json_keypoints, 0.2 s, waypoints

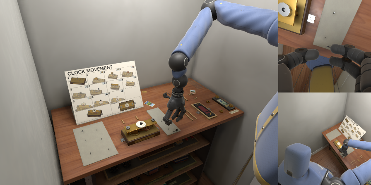R 527 -196 940, 0 0 -100, -28 -96 0, 22, tips 0 -23 159, 15 21 161, -15 21 160. Base. Camera 293 612 1630, 42 -74 -53, -86 -52 4
{"arm": {"points": [527.1, -196.4, 1060.1, 532.9, -175.8, 940.2, 521.0, -216.1, 940.1], "thumb": [0.0, -23.0, 158.5], "index": [15.2, 21.5, 160.5], "middle": [-15.2, 21.4, 159.8]}, "base": [0.0, 0.0, 0.000]}

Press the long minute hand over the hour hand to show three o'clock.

{"arm": {"points": [507.7, -211.5, 1039.3, 505.6, -190.4, 919.4, 509.0, -231.9, 919.3], "thumb": [0.0, -22.7, 158.7], "index": [15.2, 21.6, 160.5], "middle": [-15.2, 21.2, 159.7]}}
